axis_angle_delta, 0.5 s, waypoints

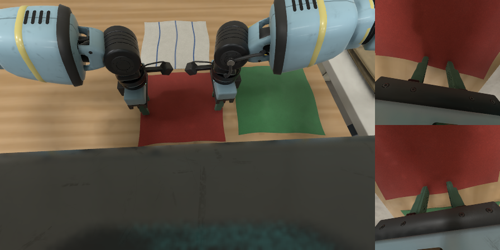R 455 -111 839, 1 -1 -100, 100 4 1, 40. L 449 114 842, 1 0 -100, -100 -4 -1, 40. Base. Head -3 66. Camera 167 -3 1302, 41 -2 -91, -5 -100 0

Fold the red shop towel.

right position: 0.0 0.0 -0.6
left position: 0.0 0.0 -0.6
base: 0.0 0.0 0.0
